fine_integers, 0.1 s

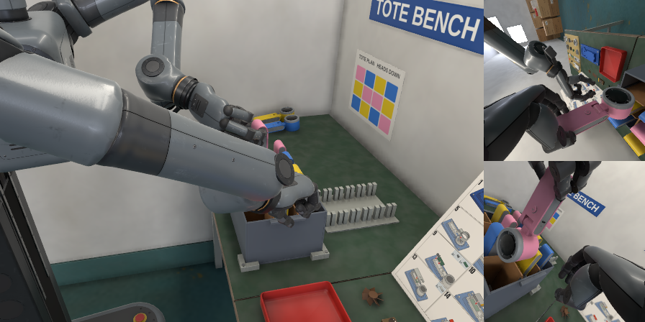R 489 -330 965, 33 11 -94, 89 29 35, 18, tips 17 29 123, 25 64 124, 6 64 124, -13 41 66. L 448 -213 1094, 91 -9 -40, 10 100 0, 34, tips 17 -21 124, 26 -72 125, 6 -71 124, -14 -43 56. Base. Camera 206 -813 1403, 29 81 -50, 94 -34 -1
48894,-32965,96462,17046,23526,4254,1815,1660,2931,12322,2508,6416,12433,560,6377,12430,-1314,4054,6649,44827,-21263,109384,951,19855,-672,3374,1713,-2120,12352,2576,-7158,12489,560,-7129,12432,-1358,-4311,5643,0,0,0

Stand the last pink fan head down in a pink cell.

48860,-32946,96401,17050,23534,4246,1791,1665,2939,12323,2480,6423,12430,560,6354,12428,-1328,4076,6595,44641,-21607,107758,1604,19876,-430,1925,2155,-5426,11241,2475,-5352,11999,560,-5654,11928,-1350,-4320,5645,-5,0,0
